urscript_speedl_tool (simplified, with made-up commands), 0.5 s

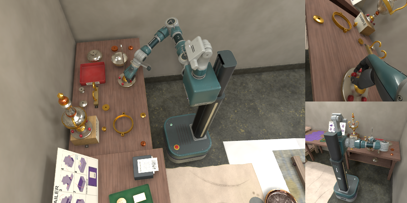R -163 1386 1023, -11 99 9, -68 0 -74, 5, tips 15 33 124, 16 61 126, 6 44 65, -10 43 58, -22 41 53. Base. Camera 2165, 0 86 52, 100 0 0

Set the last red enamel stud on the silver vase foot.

speedl(in_tool([0.003, -0.001, 0.021, 0.00, 0.00, 0.00]), a=5)
rq_move(255)
set_thumb([0.000, 0.000, 0.000])
set_index([0.000, 0.000, 0.000])
set_middle([0.000, 0.000, 0.000])
set_ring([0.000, 0.000, 0.000])
set_little([0.000, 0.000, 0.000])
set_base([0.000, 0.000, 0.000])
